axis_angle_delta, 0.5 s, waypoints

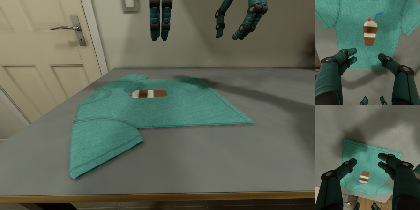R 558 -208 181, 6 3 -100, -94 -34 -7, 49, tips 0 -34 145, 12 32 147, -12 33 147. L 501 -1 180, 7 -1 -100, 99 9 7, 50, tips 0 34 145, 12 -33 147, -12 -33 147. Base. Head 0 32. Camera 189 0 161, 85 0 -52, 0 -100 0

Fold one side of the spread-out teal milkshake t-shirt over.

right position: 5.1 2.1 -6.6; rotation: -0.05 0.21 -0.98 13.2; gripper: 5.0; thumb: 0.0 0.0 0.0; index: 0.0 0.0 0.0; middle: 0.0 0.0 0.0
left position: 7.5 15.6 -6.4; rotation: 0.19 0.87 -0.45 4.3; gripper: 5.0; thumb: 0.0 0.0 0.0; index: 0.0 0.0 0.0; middle: 0.0 0.0 0.0
base: 0.0 0.0 0.0
head: -0.1 -0.1
